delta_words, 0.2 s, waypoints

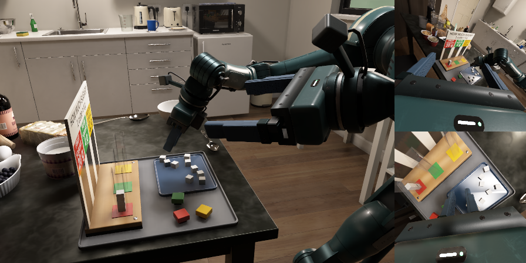R -70 333 684, -43 89 12, 28 0 96, 23. L 51 137 393, -80 22 55, 52 -20 83, 110. Base. Camera 454, -1 40 91, 100 2 0

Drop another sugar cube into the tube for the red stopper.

R right 11 down 32 away 40 cw 9 L right 0
